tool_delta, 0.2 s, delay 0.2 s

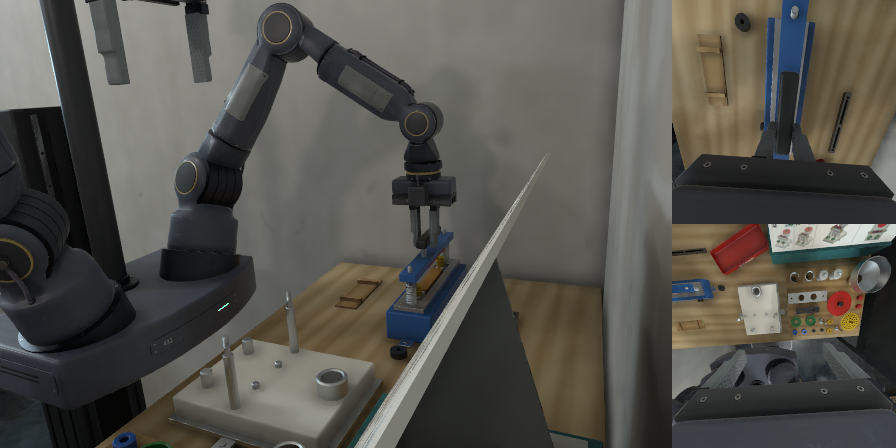R -181 -33 549, 0 100 0, -44 0 -90, 110. L 151 288 908, 0 100 0, 89 0 -45, 22. Base. Camera 445, -2 26 97, 100 7 0

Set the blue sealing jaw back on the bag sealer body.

R500500500500500500500 L500500508500500500492 B500500500
